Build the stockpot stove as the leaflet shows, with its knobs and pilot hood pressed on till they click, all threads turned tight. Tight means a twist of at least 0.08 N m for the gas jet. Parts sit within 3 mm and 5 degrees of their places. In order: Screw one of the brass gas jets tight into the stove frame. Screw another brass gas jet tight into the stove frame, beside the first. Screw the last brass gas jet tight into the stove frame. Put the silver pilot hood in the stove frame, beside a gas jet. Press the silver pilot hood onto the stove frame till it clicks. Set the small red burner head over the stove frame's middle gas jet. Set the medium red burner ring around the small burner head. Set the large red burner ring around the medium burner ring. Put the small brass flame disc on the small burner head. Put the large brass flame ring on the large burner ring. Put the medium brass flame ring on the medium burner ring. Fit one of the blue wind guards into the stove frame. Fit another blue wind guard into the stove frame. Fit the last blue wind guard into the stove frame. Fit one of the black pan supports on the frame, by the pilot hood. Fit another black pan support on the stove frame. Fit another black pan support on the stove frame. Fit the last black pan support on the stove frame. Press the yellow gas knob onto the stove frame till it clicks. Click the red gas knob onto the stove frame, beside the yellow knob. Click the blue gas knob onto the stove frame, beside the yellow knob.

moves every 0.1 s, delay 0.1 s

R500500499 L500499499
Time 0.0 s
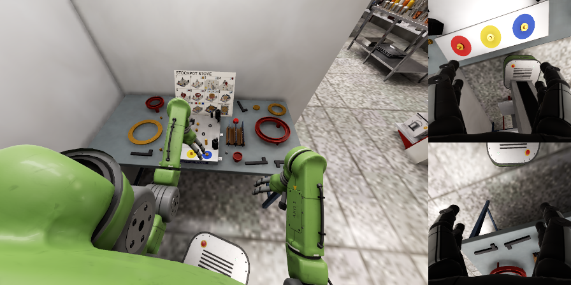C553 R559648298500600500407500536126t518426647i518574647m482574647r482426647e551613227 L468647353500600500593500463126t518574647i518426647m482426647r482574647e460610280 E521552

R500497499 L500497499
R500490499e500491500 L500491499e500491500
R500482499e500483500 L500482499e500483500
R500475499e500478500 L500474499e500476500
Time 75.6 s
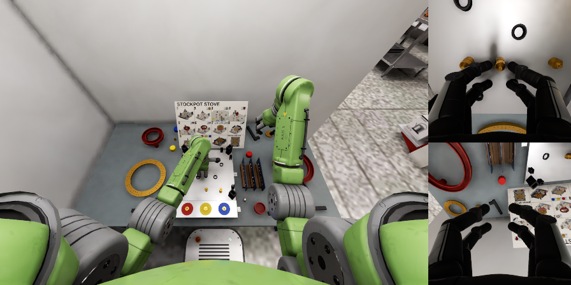C556 R557625356502596527400500507030t518477646i518523647m482523647r482477647e551606274 L485691335500600500507500400024t518520647i518480647m482480647r482520647e458614263 E500555

hold
L500499500500500500500
hold
hold
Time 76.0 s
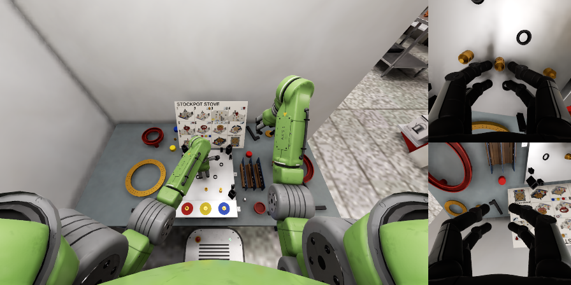C555 R557625356502596528400500507030t518477646i518523647m482523647r482477647e551607274 L485691335500600500520500402024t518520647i518480647m482480647r482520647e458614264 E500555

L500500498500501500500t500497500i500504500m500504500r500497500
L500499498500502500500t500495500i500506500m500506500r500495500
L500499498500502500500t500495500m500506500
L499499499501502500500t500495500i500506500m500506500r500495500
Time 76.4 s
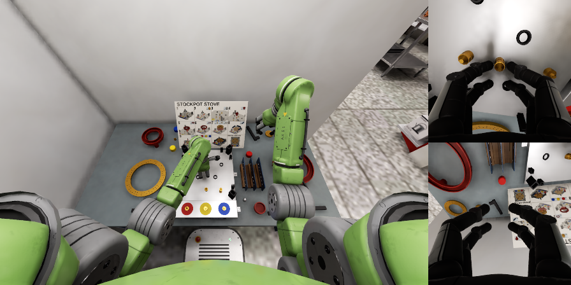C555 R557625356502596528400500507030t518477646i518523647m482523647r482477647e551607274 L485691334500600500519500402019t518518647i518483647m482483647r482518647e458613264 E500555

Lt500495500i500501499m500506499r500495500
L500500499500502500500t500495500i500501499r500495500
L500500499500503500500t500492497i500514495m500511496r500490496
L500500500500506500500t500478488i500535481m500530482r500471483
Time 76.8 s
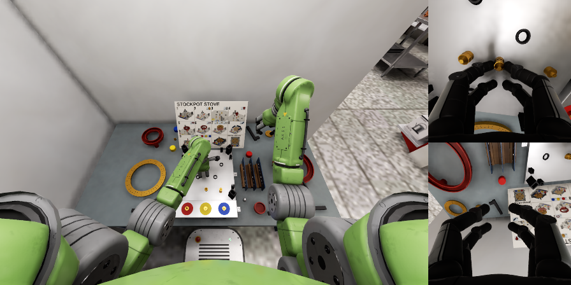C555 R557625356502596528400500507030t518477646i518523647m482523647r482477647e551607274 L485691334500600500516500401013t518513647i518484647m482489646r482512647e458614263 E500555

L499500503500520500500t501467478i500549464m500541467r500459468
L500499506500536500500t501470481i500545468m500535473r500465474
L501499508500549500500t500472482i500543471m500532476r500468477
L503499508500556500500t499473483i500541473m500531478r500469479
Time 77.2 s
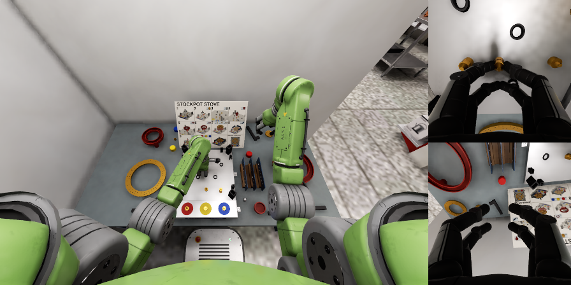C555 R557625356502596528400500507030t518477646i518523647m482523647r482477647e551607274 L485691336500600500488500401008t519511646i518487646m482497643r482506643e458615265 E500555

L505499508500560500500m500530478
L507499506500561499500i500542472m500531477r500468478
L508499504500561499500t501471482i500543471m500533476r500467477
L509499503501560500500i500543470m500533475r500466476
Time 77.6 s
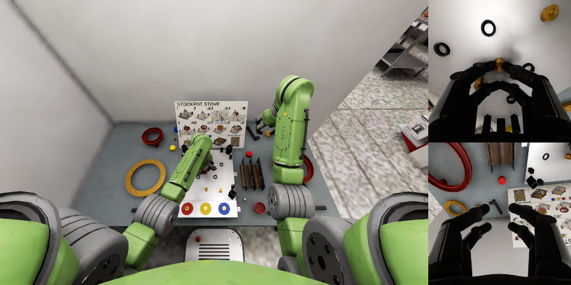C555 R557625356502596528400500507030t518477646i518523647m482523647r482477647e551607274 L486691339500600500419500441009t518511646i518487646m482496643r482506643e459617268 E500555

L509499501501560500500
L509499498500561500500
L509499496500561500500
L508499494500557500500
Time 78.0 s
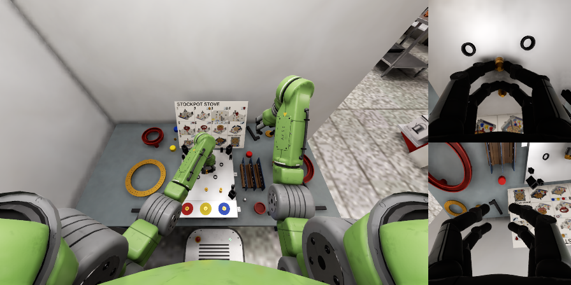C555 R557625356502596528400500507030t518477646i518523647m482523647r482477647e551607274 L490691340500600500403500523009t519511646i518487646m482496643r482506643e461619269 E500555

Re500499501 L505499495500536500500e501509498
L501499497500515500500
Lt498470481
Li501544469m500534474r500466475
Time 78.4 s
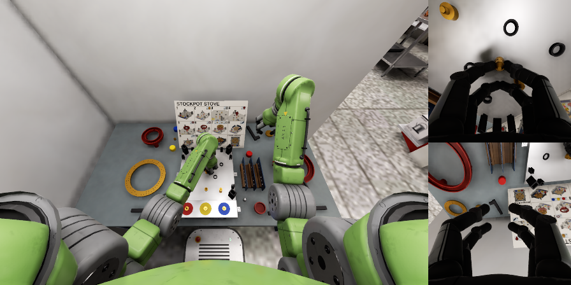C556 R557624356502596528400500507030t518477646i518523647m482523647r482477647e551605273 L492690339500600500429500570009t520512646i518487646m482496643r482506643e461621268 E500555

L500499498500501500500
L500499497500509500500
L501499496500517500500
L501499497500514500500t499469480i501544469
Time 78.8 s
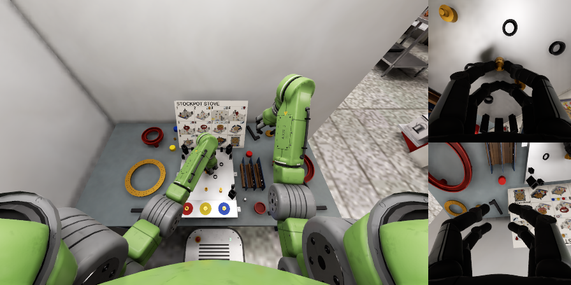C556 R557624356502596528400500507030t518477646i518523647m482523647r482477647e551605273 L492690339500600500430500572009t519512646i518487646m482497643r482506643e461622268 E500555

Li501544469
Li501543469m500535473r500465474
Li501543468m500535472r500464473
Lt499476486i501535478m500528480r500471481
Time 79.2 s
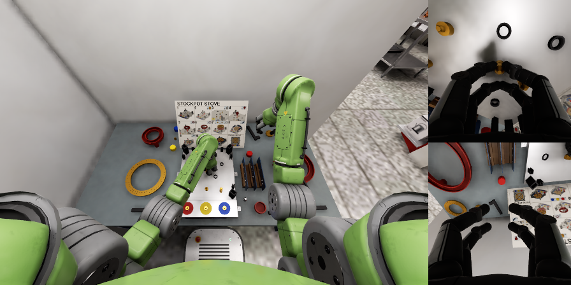C555 R557624356502596528400500507030t518477646i518523647m482523647r482477647e552605274 L492690338500600500442500582005t519510645i518489646m482497643r482506643e462622268 E500555

Lt500492497i501513495m500511495r500489495
Lt500501500i500500501m500500501r500501500
Lt500501500i500499500m500499500
Lt500501499i500499499m500499499r500501499
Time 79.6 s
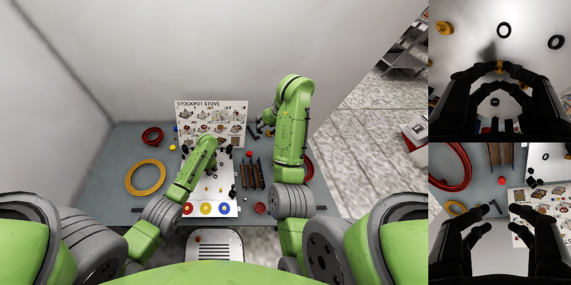C555 R557624356502596528400500507030t518477646i518523647m482523647r482477647e552605274 L492690338500600500442500582009t519512646i518487647m482495644r482507644e461622268 E500555

Lt500501499i500499499m500498499r500501499
Lt499505499i500496499m500493500r500506500
Lt499506500i500495499m500489502r500508502
Lt499506501i500495500m500489503r500509503
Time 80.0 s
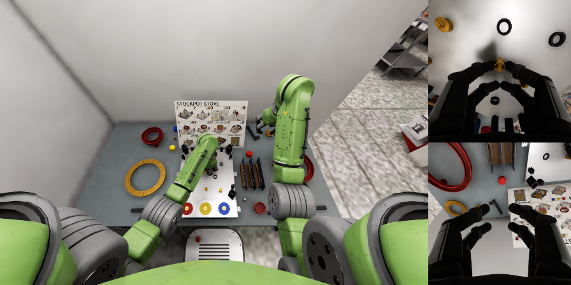C555 R557624356502596528400500507030t518477646i518523647m482523647r482477647e551605274 L493690338500600500442500582016t519516645i518484647m482492644r482510643e461622268 E500555

Lt500502501i500498500
L499497499m500496501r500504501
L499488499
L498476500500501500500m500498500
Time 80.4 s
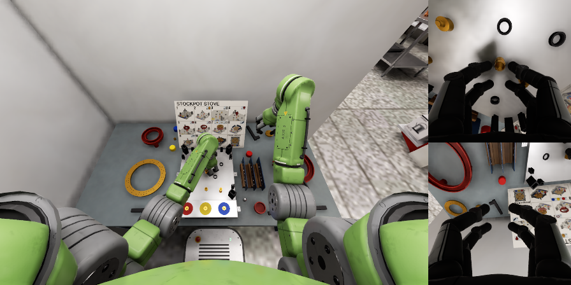C555 R557624356502596528400500507030t518477646i518523647m482523647r482477647e551605274 L493690338500600500442500581025t518520646i518480646m482482646r482518646e461622268 E500555

L489462503500503500500
L477453507500506500500
L464450512500509500500
L454454516499512500500
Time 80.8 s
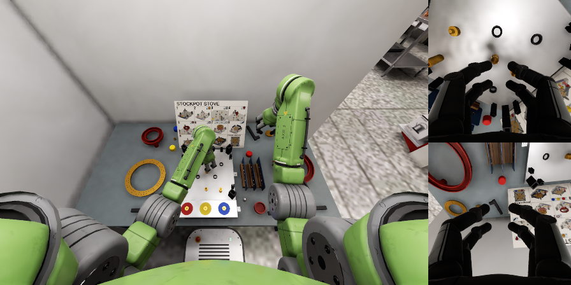C555 R557624356502596528400500507030t518477646i518523647m482523647r482477647e551605274 L488676340500600500445500584024t519520646i518480646m482480646r482519646e460617268 E500555

L444467519499515500500
L437481522500516501500
L434492523500517501500
L436497522500517501500
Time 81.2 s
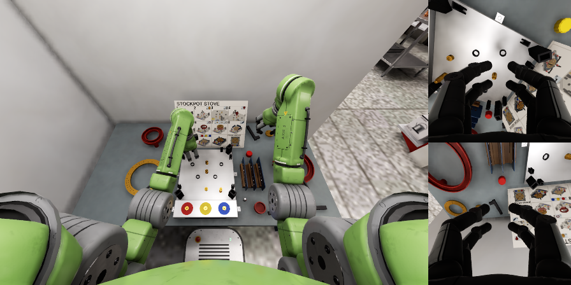C555 R557624356502596528400500507030t518477646i518523647m482523647r482477647e551605274 L470662346501600500460501592024t519520646i518480646m482480646r482519646e455613273 E500555

L447499518500514500500
L462499512501510501500
L479499506501505501500
L493499501501502501500
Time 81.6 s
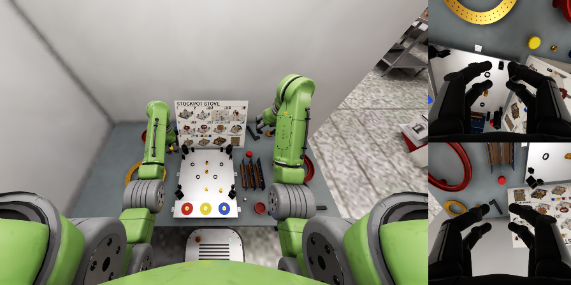C556 R557624356502596528400500507030t518477646i518523647m482523647r482477647e552605273 L447661355501600499481501598024t519520646i518480646m482480646r482520646e449612279 E500555

hold
hold
hold
hold
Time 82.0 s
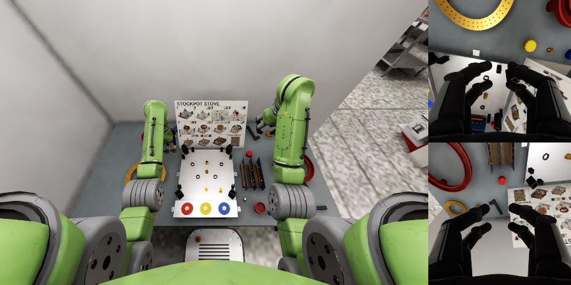C555 R557624356502596528400500507030t518477646i518523647m482523647r482477647e551605274 L443661356500600500484500599024t519520646i518480646m482480646r482520646e448613280 E500555

hold
L501500499
hold
hold
hold
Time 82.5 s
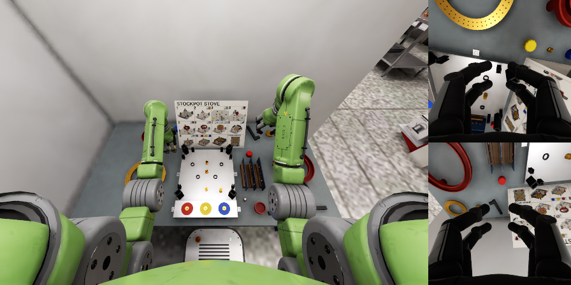C555 R557624356502596528400500507030t518477646i518523647m482523647r482477647e551605274 L444661356500600500484500599024t519520646i518480646m482480646r482520646e448613280 E500555

B504502500
B513507501
B526513502
B535518503
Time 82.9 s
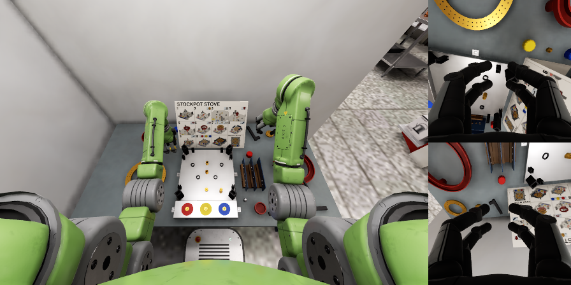C555 R557623356502596528400500507030t518477646i518523647m482523647r482477647e550606276 L443661357500600500484499599024t519520646i518480646m482480646r482520646e447613282 E500555

B538520503
B533517502
B522511501
hold
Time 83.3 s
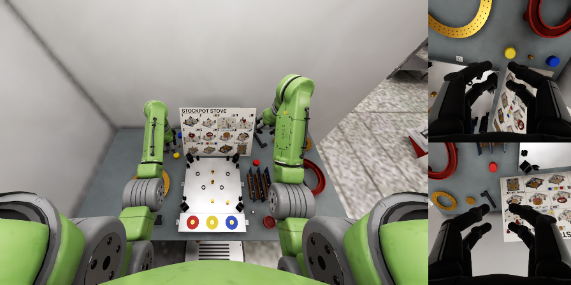C556 R557624356502596527400500507030t518477646i518523647m482523647r482477647e551605275 L443661356500600500484500599024t519520646i518480646m482480646r482520646e447613281 E500555

hold
hold
hold
hold
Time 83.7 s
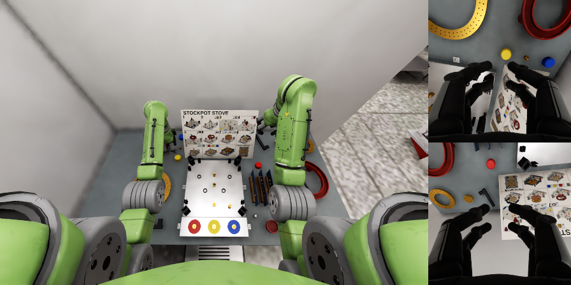C555 R558623355502596528400500507030t518477646i518523647m482523647r482477647e551605273 L444660355500600501484499599024t519520646i518480646m482480646r482520646e448613279 E500555

hold
hold
hold
hold
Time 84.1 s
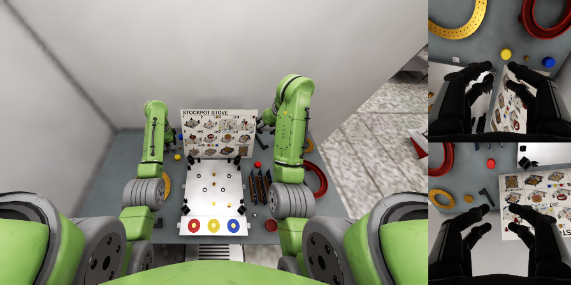C556 R557624356502596527400500507030t518477646i518523647m482523647r482477647e551605274 L443661356500600500484500599024t519520646i518480646m482480646r482520646e448613280 E500555

hold
L500506505t500502500i500498500m500498500r500503500e499498509
R500500500 L497516518t500503500i500497500m500497500
L494528531
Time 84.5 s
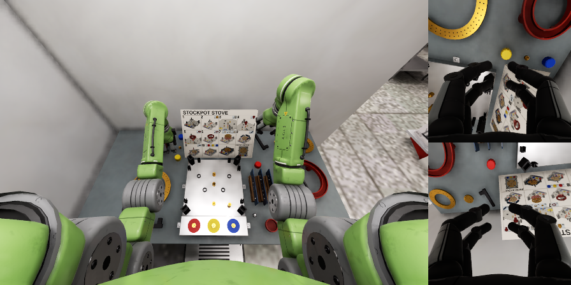C555 R557623356502596528400500507030t518477646i518523647m482523647r482477647e551606274 L443662357500600500484500599025t519520646i518480646m482480646r482520646e448613282 E500555

L493535538
L493538540
L493536537
L495528529502499501500
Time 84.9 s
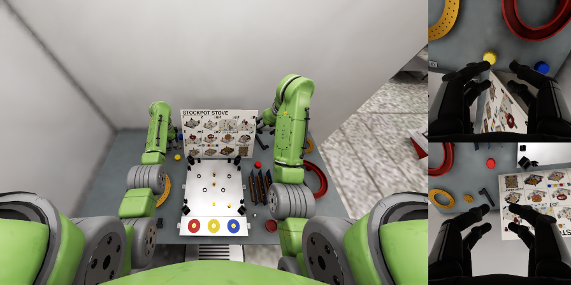C556 R557624356502596527400500507030t518477646i518523647m482523647r482477647e552606273 L441676370500600499484502599030t519523646i518477646m482477646r482522646e447613294 E500555

L496520521
L498510511
hold
L500499500501500500500
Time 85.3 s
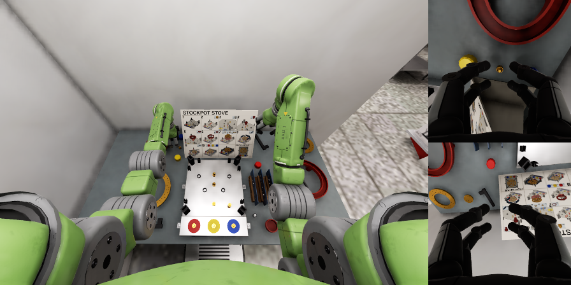C556 R557624355502596528400500507030t518477646i518523647m482523647r482477647e551606273 L439685380500600499483501599030t519523646i518477646m482477646r482522646e445611304 E500555

L500499499
L500501499e500493503
L500510498
L500519498
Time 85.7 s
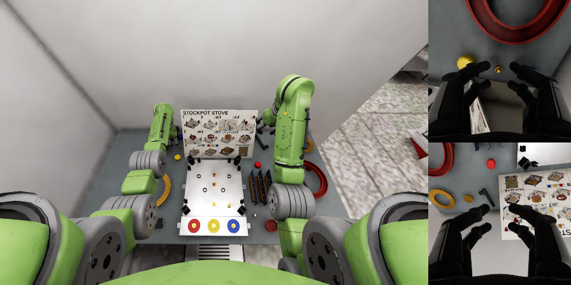C556 R557624355502596528400500507030t518477646i518523647m482523647r482477647e551606273 L439686380500600500483500599030t519523646i518477646m482477646r482522646e445610304 E500555

L501528496
L500527498501500500500
L500523498
L500516499
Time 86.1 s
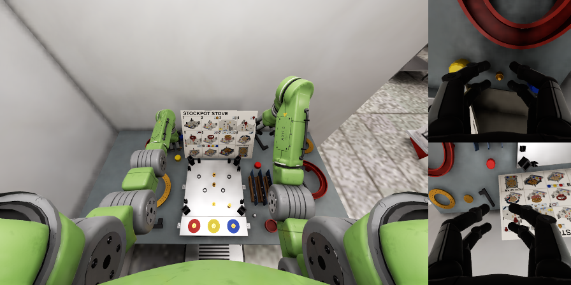C556 R557625356502596528400500507030t518477646i518523647m482523647r482477647e551606273 L439695380500600500483500599030t519523646i518477646m482477646r482522646e445612306 E500555

L500507499
L500502498
hold
hold
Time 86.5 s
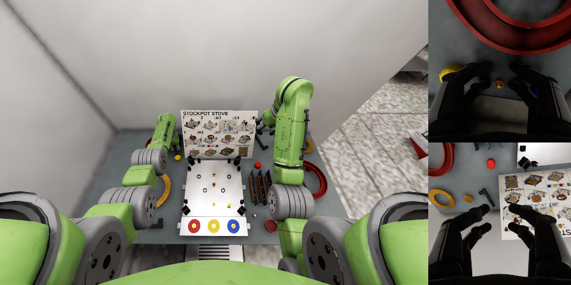C556 R557625355502596528400500507030t518477646i518523647m482523647r482477647e551606273 L439701380500600500483500599030t519523646i518477646m482477646r482522646e445612307 E500555

hold
hold
L500498499
hold
hold
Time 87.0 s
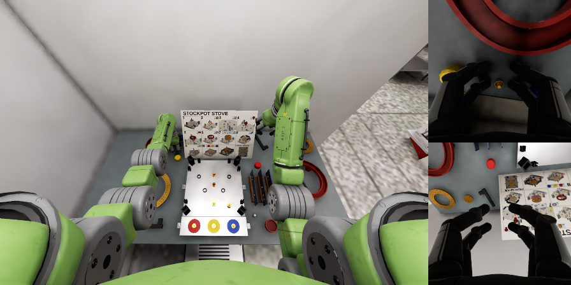C556 R557625355502596528400500507030t518477646i518523647m482523647r482477647e551606273 L439701380500600500483500599030t519523646i518477646m482477646r482522646e445612307 E500555

hold
Lt500495500i500505500m500505500r500495500
Lt500490500i500510500m500511500r500490500
Lt500489500i500511500m500511500r500489500
Lt500497500i500505499m500505499r500495499
Lt500499500i500501500m500501500r500501500
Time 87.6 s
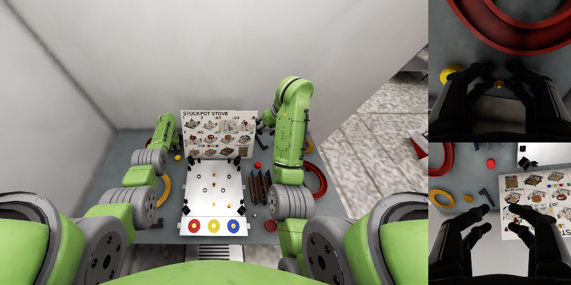C556 R557625355502596528400500507030t518477646i518523647m482523647r482477647e551606273 L439701380500600500483500599017t519516646i518483646m482483647r482516646e445612307 E500555

Li500501500m500502499r500498499
Lt500495499i500506499m500508498r500492498
Lt500492497i500511496m500512495r500487495
Lt500492497i500512495m500514495r500486495
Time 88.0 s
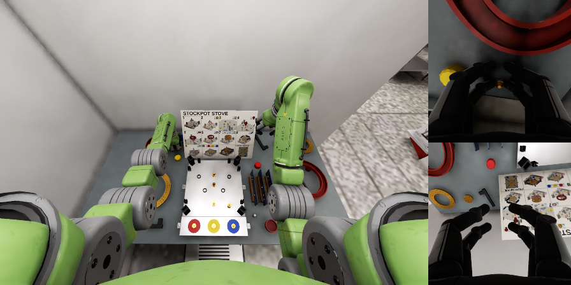C556 R557625355502596528400500507030t518477646i518523647m482523647r482477647e551606273 L439701380500600500483500599009t519512646i518488646m482486646r482514646e445612307 E500555

hold
Lt500499500i500501500m500509497r500491497
Lt500503501i500496501m500505498r500495498
L500493499
